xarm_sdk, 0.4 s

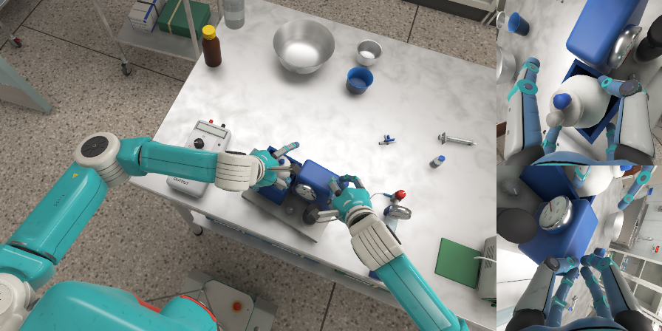R 522 -195 165, 67 37 -64, 74 -39 55, 8, tips 0 -10 122, 12 0 124, 0 12 123, -10 0 122. L 518 -40 135, 50 -27 -82, -46 -89 1, 65, tips 0 43 123, 76 0 122, 0 -36 123, -76 0 122. Camera 201 -106 929, 35 15 -93, 38 -92 -1
right.set_servo_cartesian([522.3, -195.3, 165.2, 139.4, -32.7, 86.9])
right.set_gripper_position(55)
right.move_thumb(0.0, -10.0, 122.3)
right.move_index(11.7, 0.0, 123.6)
right.move_middle(0.0, 11.5, 123.4)
right.move_ring(-9.7, 0.0, 122.2)
left.set_servo_cartesian([517.8, -40.4, 135.4, 179.5, -34.8, -27.4])
left.set_gripper_position(440)
left.move_thumb(0.0, 43.2, 123.0)
left.move_index(75.8, 0.0, 121.9)
left.move_middle(0.0, -35.5, 123.2)
left.move_ring(-75.9, 0.0, 121.9)

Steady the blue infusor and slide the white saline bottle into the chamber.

right.set_servo_cartesian([521.8, -194.8, 162.8, 139.7, -32.5, 86.8])
right.set_gripper_position(120)
right.move_thumb(0.0, -17.9, 123.8)
right.move_index(13.4, 0.0, 123.8)
right.move_middle(0.0, 13.0, 123.6)
right.move_ring(-19.7, 0.0, 124.2)
left.set_servo_cartesian([517.9, -40.2, 134.9, 179.5, -34.7, -27.3])
left.set_gripper_position(546)
left.move_thumb(0.0, 51.5, 122.9)
left.move_index(83.8, 0.0, 117.4)
left.move_middle(0.0, -47.0, 123.1)
left.move_ring(-83.9, 0.0, 117.4)
